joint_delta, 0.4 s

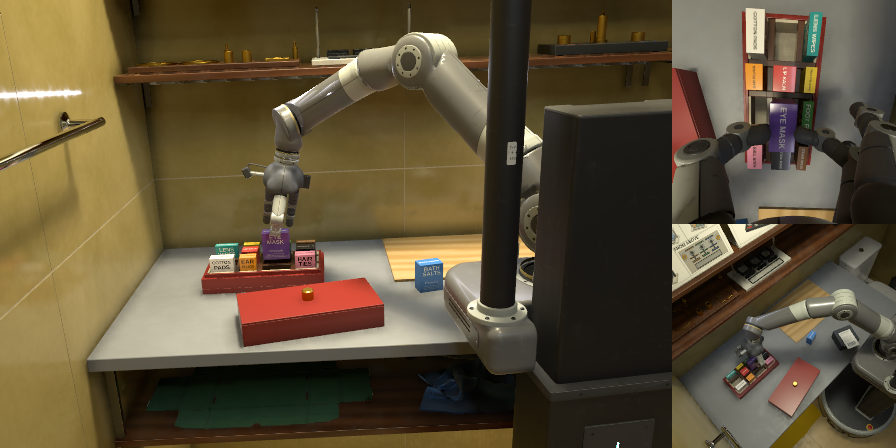R joints -36 43 5 73 -12 65 25, 582 477 132, 2 21 -98, 99 -10 0, 27, tips 0 -28 158, 30 94 176, 0 23 160, -30 97 176. Torso joints 720. Camera -865 492 606, 95 -11 -31, -13 -99 -4

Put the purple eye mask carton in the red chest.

R492512495518504457519485t500507497i500500500m500490496r500500500
